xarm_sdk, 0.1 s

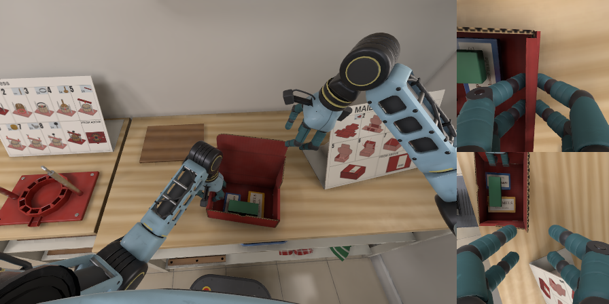R 470 -129 306, 13 23 -96, 99 -3 13, 35, tips 19 -26 131, 19 26 131, -19 26 131, -19 -26 131. L 408 94 48, 0 0 -100, 3 100 0, 2, tips 18 8 130, 19 -11 131, -19 -12 131, -19 7 130. Base. Head 6 54. Camera 126 6 689, 58 6 -81, 10 -99 0
right.set_servo_cartesian([470.4, -129.1, 306.2, 172.3, -13.5, 90.3])
right.set_gripper_position(270)
right.move_thumb(19.0, -25.8, 131.1)
right.move_index(18.6, 25.8, 131.1)
right.move_middle(-18.6, 26.0, 131.3)
right.move_ring(-18.6, -25.6, 131.0)
left.set_servo_cartesian([408.0, 93.8, 47.9, 179.8, 0.0, 178.5])
left.set_gripper_position(18)
left.move_thumb(18.4, 7.5, 130.4)
left.move_index(18.6, -11.0, 130.7)
left.move_middle(-18.6, -12.0, 130.8)
left.move_ring(-18.6, 6.8, 130.3)
base.move(0.0, 0.0, 0.0)
head.move(5.8, 53.9)

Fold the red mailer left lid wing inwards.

right.set_servo_cartesian([476.5, -53.7, 319.1, 169.3, -3.6, 89.3])
right.move_thumb(18.9, -25.6, 130.9)
right.move_index(18.6, 25.6, 130.7)
right.move_middle(-18.6, 25.9, 131.4)
right.move_ring(-18.6, -25.7, 130.7)
left.set_servo_cartesian([408.3, 94.1, 47.5, 179.7, 0.0, 178.8])
left.set_gripper_position(0)
left.move_thumb(18.6, -19.5, 112.6)
left.move_index(18.6, 27.8, 101.7)
left.move_middle(-18.6, 27.2, 102.1)
left.move_ring(-18.6, -25.0, 107.8)
